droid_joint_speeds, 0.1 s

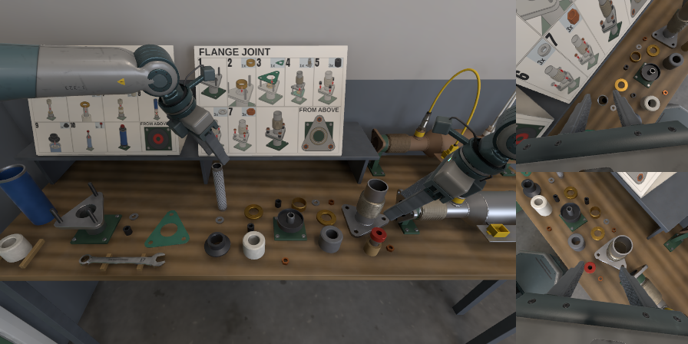R joints 96 73 -92 124 90 -68 -172, 543 -330 163, 29 28 -92, 69 -73 0, 80. L joints 109 36 -106 102 -84 59 21, 677 107 208, 29 -29 -91, -71 -71 0, 50. Torso joints 609. Base. Head 0 40. Camera 140 -1 594, 77 0 -64, 0 -100 0

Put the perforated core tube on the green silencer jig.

[0.00, 0.00, 0.00, 0.00, 0.00, 0.00, 0.00, 0.37, -0.15, -0.01, -0.07, 0.04, -0.19, -0.14, 0.09, 0.61, -0.001, 0.000, 0.000, 0.00, 0.00, 0.00]
